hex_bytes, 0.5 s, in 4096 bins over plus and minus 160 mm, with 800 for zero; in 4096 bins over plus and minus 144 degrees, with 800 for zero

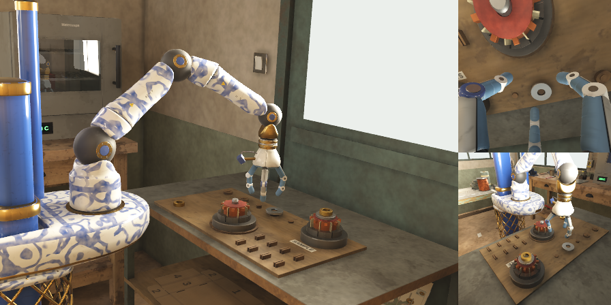R 136 487 1556, -1 100 -1, 15 1 99, 81, tips 0 -49 147, 42 24 147, -42 24 146. Base. Camera 583, 1 23 97, 100 -5 0

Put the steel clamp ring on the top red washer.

68F9A69E97FE8048006C2800800800800800800800800800800800800
